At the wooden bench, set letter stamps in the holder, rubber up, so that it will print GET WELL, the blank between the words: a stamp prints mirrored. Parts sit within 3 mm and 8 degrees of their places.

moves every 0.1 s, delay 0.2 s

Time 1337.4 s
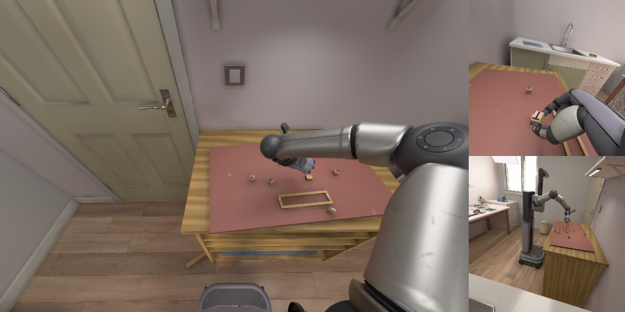C548 R558617345529582550587500450008t513524604i513552605m506537553r492536547e568543289 E500548

hold
hold
hold
hold
R499501500
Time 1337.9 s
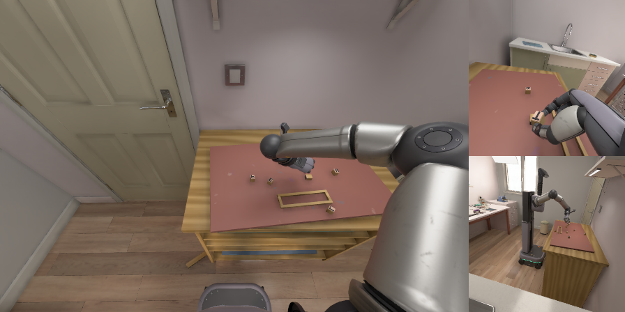C548 R559617346529582550587500450008t513524604i513552605m506537553r492536547e568543290 E500548

R499505502
R499509505
R499513507
R499516508
R498518509
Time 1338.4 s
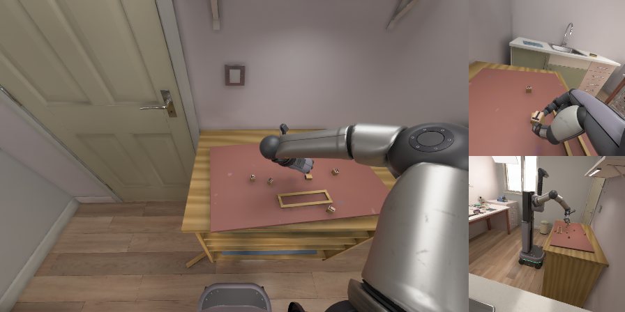C548 R558619347529582550587500450008t513524604i513552605m506537553r492536547e567544291 E500548

R498519510
R498520511
R499521510
R499520510
R499518509
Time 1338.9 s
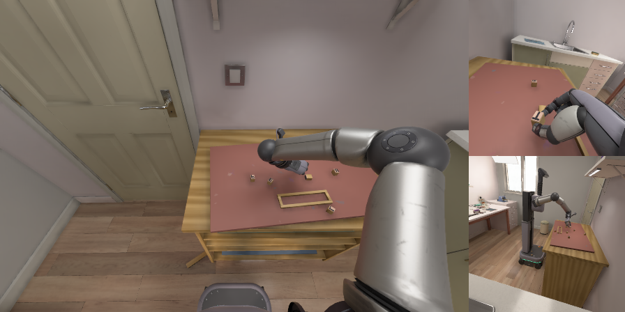C548 R558627351529582550586500450008t513524604i513552605m506537553r492536547e564549295 E500548

R499516508
R499512506
R499509504
R499508502
R499507501
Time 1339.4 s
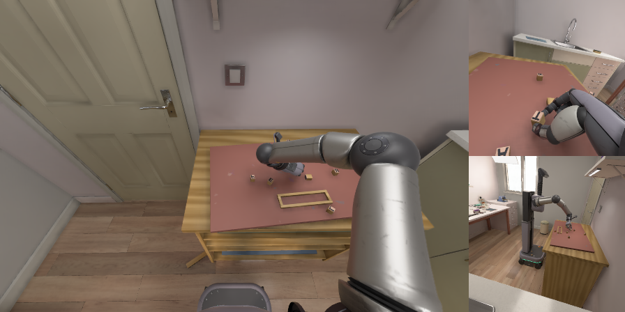C548 R558635355529582550587500450008t513524604i513552605m506537553r492536547e561555298 E500548

R498505499
R497503497
R497502496
R497502495
hold
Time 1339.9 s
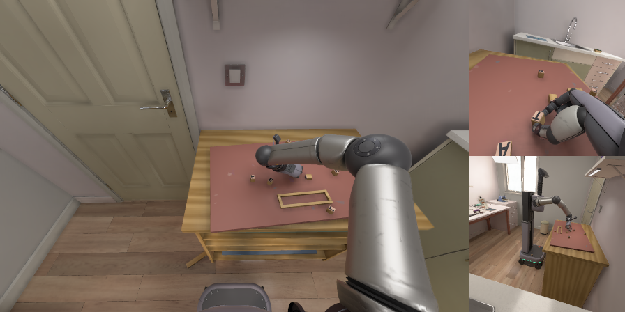C548 R558637355529582550587500450008t513524604i513552605m506537553r492536547e560557299 E500548

hold
Rt500512497i501491498r500500499
hold
hold
hold
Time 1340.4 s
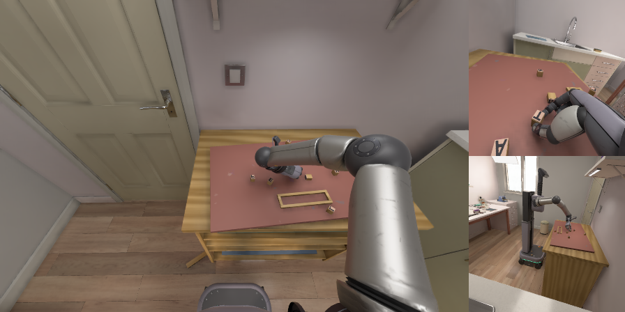C548 R558638354529582550587500450008t513525604i513552605m506537553r492536547e560557299 E500548

Rt501505499i501494499
Rt500499500i500499500
Rt500498500i500501500
R499499500t500497500i500503500
R499495500t500497500i500504500
